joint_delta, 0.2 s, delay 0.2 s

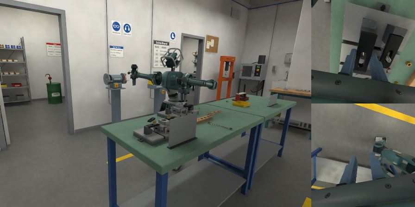R joints 120 84 -93 122 -72 110 118, 317 -362 223, 0 0 -100, -97 -24 0, 26. L joints 81 76 -71 127 -85 99 -145, 346 310 130, 0 0 -100, 26 96 0, 29. Torso joints 399. Base. Camera 1973 1058 502, -81 -54 -23, -56 83 3

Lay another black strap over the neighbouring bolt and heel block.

R500501500500500500500500 L488494492498490497503471 B500500500
